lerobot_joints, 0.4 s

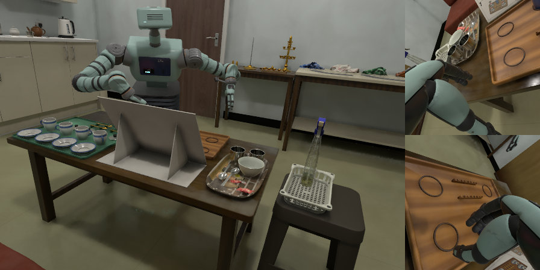R joints 78 44 -42 95 112 -87 -17, 578 -41 123, 1 3 -100, -12 99 2, 33, tips 13 17 105, 18 62 105, 3 62 105. L joints -9 63 41 135 85 -83 48, 450 420 165, 0 0 -100, -100 0 0, 81, tips 13 11 103, 18 -89 104, 3 -89 105. Torso joints 17. Base. Camera 1774 108 497, -92 12 -36, 11 99 6
{"right_j1.pos": 77.7, "right_j2.pos": 43.9, "right_j3.pos": -41.6, "right_j4.pos": 95.3, "right_j5.pos": 112.3, "right_j6.pos": -87.0, "right_j7.pos": -16.8, "right_grip.pos": 40, "right_thumb_x.pos": 12.8, "right_thumb_y.pos": 16.7, "right_thumb_z.pos": 104.6, "right_index_x.pos": 17.8, "right_index_y.pos": 61.8, "right_index_z.pos": 105.0, "right_middle_x.pos": 3.1, "right_middle_y.pos": 61.9, "right_middle_z.pos": 105.0, "left_j1.pos": -8.8, "left_j2.pos": 62.7, "left_j3.pos": 40.9, "left_j4.pos": 134.7, "left_j5.pos": 84.9, "left_j6.pos": -83.0, "left_j7.pos": 47.9, "left_grip.pos": 100, "left_thumb_x.pos": 12.6, "left_thumb_y.pos": 10.7, "left_thumb_z.pos": 103.1, "left_index_x.pos": 17.8, "left_index_y.pos": -89.3, "left_index_z.pos": 104.2, "left_middle_x.pos": 3.4, "left_middle_y.pos": -89.4, "left_middle_z.pos": 105.4, "t1.pos": 17.5, "forward.pos": 0.0, "left.pos": 0.0, "turn_left.pos": 0.0}

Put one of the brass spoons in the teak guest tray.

{"right_j1.pos": 77.5, "right_j2.pos": 47.9, "right_j3.pos": -41.8, "right_j4.pos": 93.9, "right_j5.pos": 127.9, "right_j6.pos": -98.9, "right_j7.pos": -31.3, "right_grip.pos": 41, "right_thumb_x.pos": 12.9, "right_thumb_y.pos": 16.3, "right_thumb_z.pos": 104.6, "right_index_x.pos": 17.8, "right_index_y.pos": 61.9, "right_index_z.pos": 105.0, "right_middle_x.pos": 3.2, "right_middle_y.pos": 62.1, "right_middle_z.pos": 105.1, "left_j1.pos": -8.8, "left_j2.pos": 62.8, "left_j3.pos": 40.8, "left_j4.pos": 134.7, "left_j5.pos": 84.9, "left_j6.pos": -83.0, "left_j7.pos": 47.9, "left_grip.pos": 100, "left_thumb_x.pos": 12.5, "left_thumb_y.pos": 10.1, "left_thumb_z.pos": 103.2, "left_index_x.pos": 17.7, "left_index_y.pos": -88.7, "left_index_z.pos": 104.3, "left_middle_x.pos": 3.4, "left_middle_y.pos": -89.5, "left_middle_z.pos": 105.3, "t1.pos": 17.5, "forward.pos": 0.0, "left.pos": 0.0, "turn_left.pos": 0.0}
